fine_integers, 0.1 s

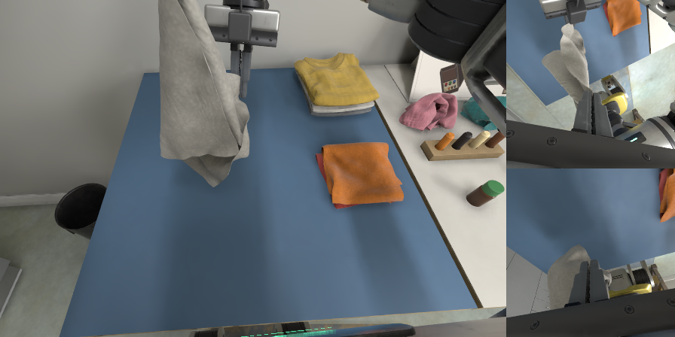R 475 -14 269, -43 12 -90, -20 -98 -4, 2. L 389 29 496, -22 -19 -96, -58 -77 28, 2. Base. Head -5 55. Camera 112 -6 545, 57 -5 -82, -9 -100 0
47496,-1442,26850,-29686,2879,6846,201,38864,2927,49605,27299,-9262,-2182,191,0,0,0,-880,9587

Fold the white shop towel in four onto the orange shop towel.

49538,-2019,28599,-30031,2713,5283,356,38622,2534,49609,27788,-8304,-2276,0,-18,1,0,-880,9585
